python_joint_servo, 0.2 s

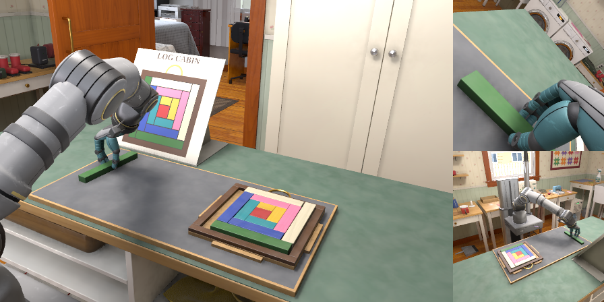R joints 14 53 40 73 7 53 -79, 526 200 30, 0 0 -100, 6 100 0, 20, tips 13 21 105, 18 53 106, 3 54 106. Torso joints 486. Base. Camera -163 -468 466, 82 40 -39, 45 -89 4
arm.servo_j([0.238, 0.920, 0.697, 1.271, 0.114, 0.926, -1.377])
arm.gripper.move(0.020)
arm.move_thumb(0.013, 0.021, 0.105)
arm.move_index(0.018, 0.053, 0.106)
arm.move_middle(0.003, 0.054, 0.106)
torso.move(0.486)
base.move(0.000, 0.000, 0.000)

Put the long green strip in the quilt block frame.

arm.servo_j([0.238, 0.919, 0.697, 1.270, 0.114, 0.928, -1.377])
arm.gripper.move(0.005)
arm.move_thumb(0.013, 0.029, 0.103)
arm.move_index(0.017, 0.048, 0.104)
arm.move_middle(0.003, 0.052, 0.105)
